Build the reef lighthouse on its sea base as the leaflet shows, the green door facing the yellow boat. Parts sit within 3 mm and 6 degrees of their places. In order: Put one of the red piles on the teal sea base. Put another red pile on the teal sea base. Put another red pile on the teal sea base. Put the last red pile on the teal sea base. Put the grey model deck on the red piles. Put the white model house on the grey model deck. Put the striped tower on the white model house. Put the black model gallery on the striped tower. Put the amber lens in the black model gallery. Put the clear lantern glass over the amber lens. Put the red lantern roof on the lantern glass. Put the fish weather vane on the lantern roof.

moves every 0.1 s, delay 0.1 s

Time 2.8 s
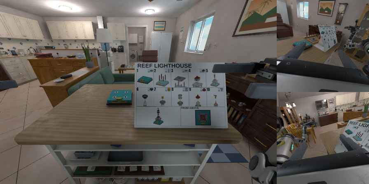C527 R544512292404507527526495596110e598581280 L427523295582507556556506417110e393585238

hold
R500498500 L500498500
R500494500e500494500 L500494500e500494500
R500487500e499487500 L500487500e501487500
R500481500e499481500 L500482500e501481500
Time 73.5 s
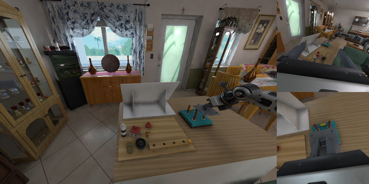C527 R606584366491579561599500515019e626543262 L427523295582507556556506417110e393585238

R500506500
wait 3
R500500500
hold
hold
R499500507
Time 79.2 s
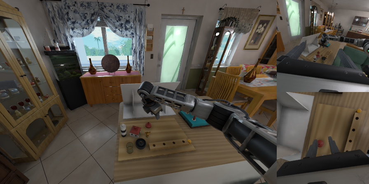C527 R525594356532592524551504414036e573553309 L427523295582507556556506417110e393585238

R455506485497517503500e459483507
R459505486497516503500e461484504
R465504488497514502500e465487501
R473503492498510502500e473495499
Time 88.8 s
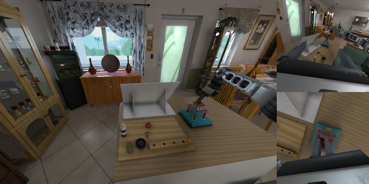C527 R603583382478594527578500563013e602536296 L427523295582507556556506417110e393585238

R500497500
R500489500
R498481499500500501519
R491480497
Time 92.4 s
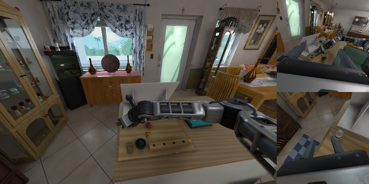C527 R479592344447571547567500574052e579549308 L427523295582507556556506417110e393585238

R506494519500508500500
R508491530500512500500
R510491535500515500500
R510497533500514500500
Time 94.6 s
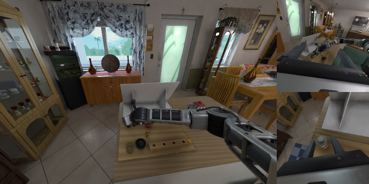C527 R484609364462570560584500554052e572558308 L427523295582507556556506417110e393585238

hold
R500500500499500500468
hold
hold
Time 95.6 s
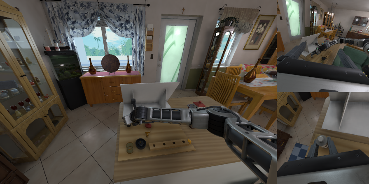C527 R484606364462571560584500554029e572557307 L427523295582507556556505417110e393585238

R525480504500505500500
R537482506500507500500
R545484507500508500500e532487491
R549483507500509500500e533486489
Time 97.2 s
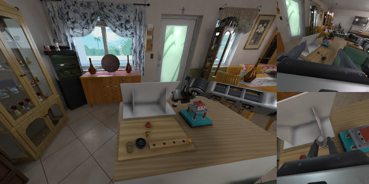C527 R563575375496571571600500505029e614539284 L427522295582507556556506417110e393585238

R550482507500510500500
R550483507500509500500
R550483507500509499500
R549484506500509499500
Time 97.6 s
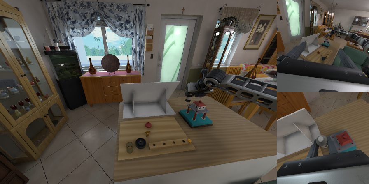C527 R585567378506571570600500491029e618537278 L427522295582507556556506417110e393585238

R545486506500509500500
R537495505500507500500e502496495
R527504504500505500500
R515509502
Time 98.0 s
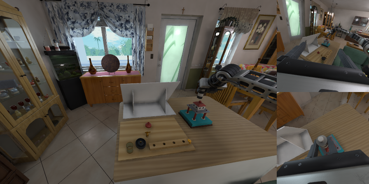C527 R603564380514571569598500480029e619537276 L427523295582507556556505417110e393585238

R506510500
R501506500
hold
hold
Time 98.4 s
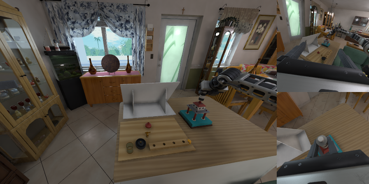C527 R605567381515571569598500479029e620537275 L427523295582507556556505417110e393585238

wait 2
R499503501
R499505502500501500500
R499504502
hold
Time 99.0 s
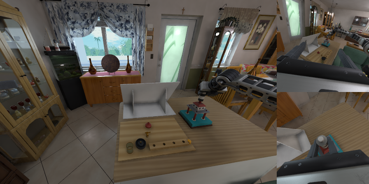C527 R605569381515571569598500478029e620537275 L427523295582507556556506417110e393585238

R500500500
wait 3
R501501500
R501503500
R501504500
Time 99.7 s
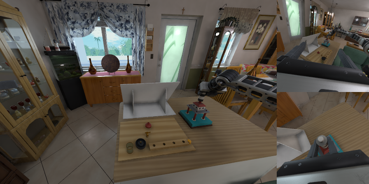C527 R605569381516571569597500478029e620537276 L427523295582507556556506417110e393585238

R500505500
R500505499
R500507499
R500509500
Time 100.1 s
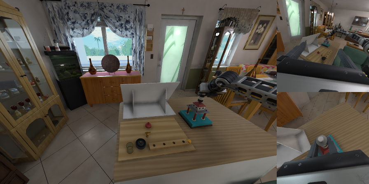C527 R605570382516570569598500478029e620538275 L427523295582507556556506417110e393585238

R500511500
R501501500499500500500
R501501500
hold
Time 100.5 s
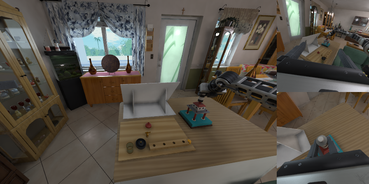C527 R606570381516570569598500478029e620538275 L427523295582507556556506417110e393585238

hold
hold
hold
R500494500499500500500
R499489498
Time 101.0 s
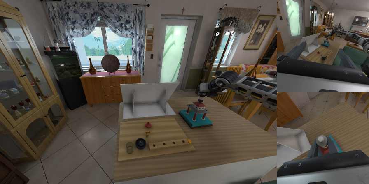C527 R605570381516570569598500478029e620538275 L427523295582507556556506417110e393585238

R497489491
R495494482
R495497476500499500500
R494499474
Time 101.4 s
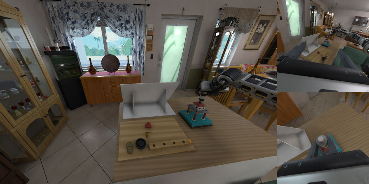C527 R604567377516571569598500478029e621537273 L427523295582507556556505417110e393585238

R495500479
R496500487
R498500494
R499500498499500500500
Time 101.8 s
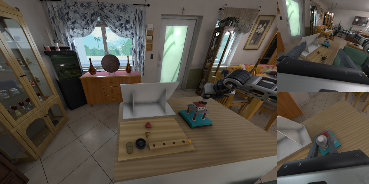C527 R602567369515571569598500479029e624537266 L427523295582507556556506417110e393585238

hold
hold
hold
R503501510
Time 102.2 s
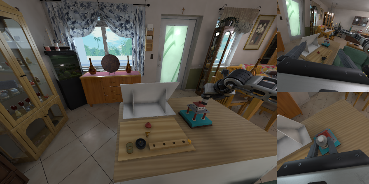C527 R602567368515572568598500479029e624537266 L427523295582507556556506417110e393585238

R505502520
R506502526
R506502526501500500500
R505504519
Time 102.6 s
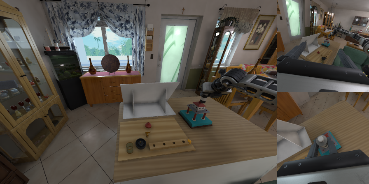C527 R604567375515572568598500479029e622537271 L427523295582507556556505417110e393585238

R503506510
R501504504
hold
hold
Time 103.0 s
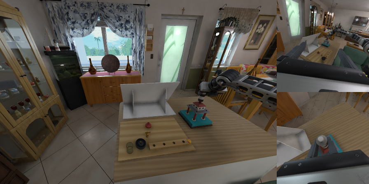C527 R605569381515571569598500479029e620538275 L427523295582507556556506417110e393585238

hold
R500500499
R500501499
R500503499
R500504500
R500505500
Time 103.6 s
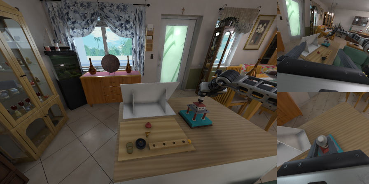C527 R605570381515571569598500479029e620538275 L427523295582507556556506417110e393585238

R500505500
R500505499
R500504500
R500505500
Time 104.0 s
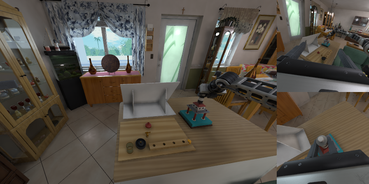C527 R605572381515571569598500479029e620539275 L427523295582507556556506417110e393585238

R500505500
R500504500
R500504500
hold
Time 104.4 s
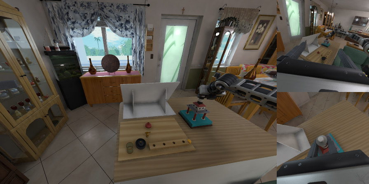C527 R605574381515571569598500479029e620539275 L427523295582507556556506417110e393585238

hold
hold
R500503500
R500503501
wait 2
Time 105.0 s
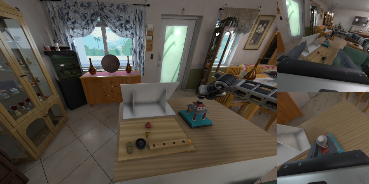C527 R605574381515571569598500479029e620539275 L427523295582507556556506417110e393585238

hold
R500501501499500500520
R500499501
R500490500500500500500
R500479500
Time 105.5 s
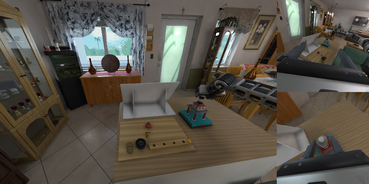C527 R605573381515571568598500479049e620539275 L427523295582507556556505417110e393585238

R500473500
R499470500500500500529
R498469499e498490503 Le500500500
R495471498500499500500
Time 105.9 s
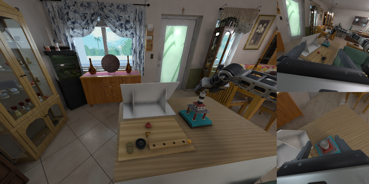C527 R605561381515571569598500479078e619537276 L427523295582507556556506417110e393585238

R487479494500496500500
R477491489500492500500
R468505484500489500500
R460517480500487500500
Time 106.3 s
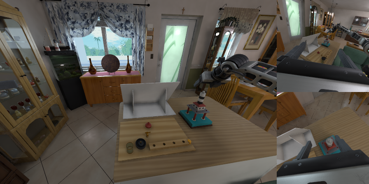C527 R598554377509571570599500487078e620534275 L427523295582507556556506417110e393585238

R456523478500486500500
R455525478500485500500
R455526478500485501500
R455525478500485501500
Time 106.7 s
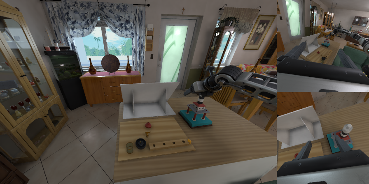C527 R581563369497571571600499505078e622537271 L427523295582507556556506417110e393585238

R455524477500485500500
R455524477500485500500
R454525477500484500500
R455525477500484500500e496502508
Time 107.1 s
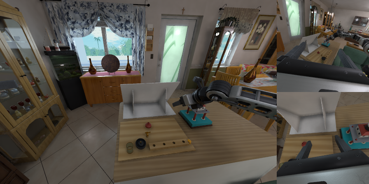C527 R559575358479571568595500530078e622539270 L427523295582507556556506417110e393585238

R455525477499484500500
R455524477500485501500
R455525476500485501500
R456524476500485500500
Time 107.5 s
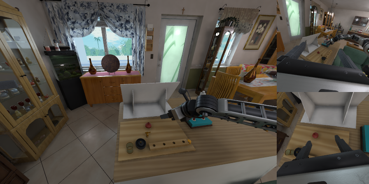C527 R539586348463570561586500552078e620541275 L427523295582507556556506417110e393585238

R456524476500485500500
R456525476500485500500
R457524476500485500500
R458523477500486500500e481513520
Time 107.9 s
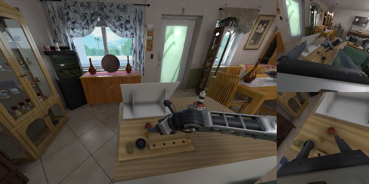C527 R520597338451571551572500570078e614547282 L427523295582507556556506417110e393585238

R464520480500488500500
R472515484500491500500
R481511489500493500500
R488507493500496500500
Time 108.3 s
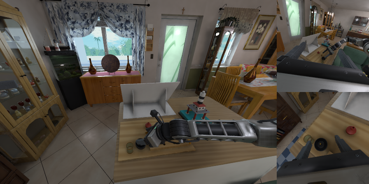C527 R506604330444571543561499580078e606553290 L427523295582507556556506417110e393585238

R494503497
R498501499
R500500500
hold
hold
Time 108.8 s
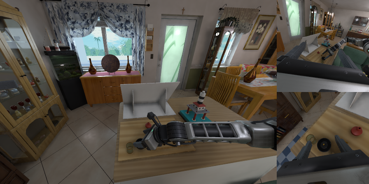C527 R503606328442571541558499582078e604555291 L427523295582507556556506417110e393585238

R500507500499499500500
R500515500
R500519499
R500519499500500501500
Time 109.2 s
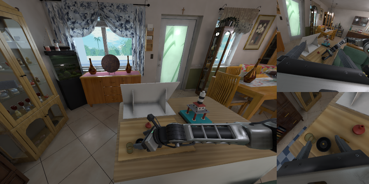C527 R503609328442571540557500582078e604556291 L427523295582507556556506417110e393585238

R500516499
R500511499
R499505500
hold
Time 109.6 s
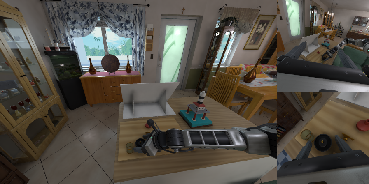C527 R503616328441570540557501582078e603560290 L427523295582507556556506417110e393585238

hold
R501500500500500500468
hold
hold
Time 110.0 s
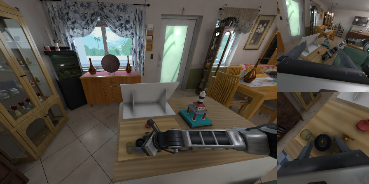C527 R503616328441570540557501582058e603560290 L427523295582507556556506417110e393585238

hold
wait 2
R500490500
R502480501e502486503
R506474503500502500500
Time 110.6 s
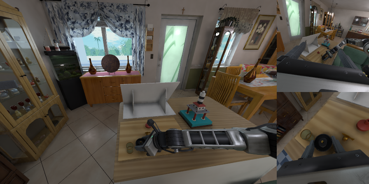C527 R503616328441571540557501582055e604559290 L427523295582507556556506417110e393585238

R511474505500504500500
R519475508500506500500
R526477511500508500500
R535478515500512500500
